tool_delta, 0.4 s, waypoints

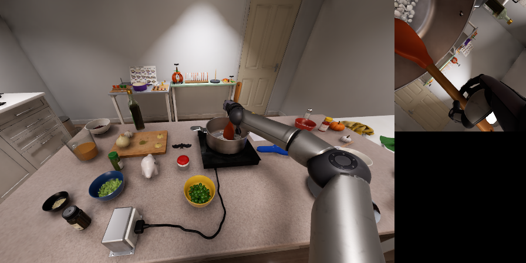R 195 286 630, 65 18 74, -75 0 66, 7, tips 14 25 90, 15 52 91, 5 38 53, -8 36 47. Base. Head -6 35. Camera 1466, 0 58 81, 100 0 0

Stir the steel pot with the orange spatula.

R499526503500500500493t503523486i505478483m500500500r500499500 B500500500
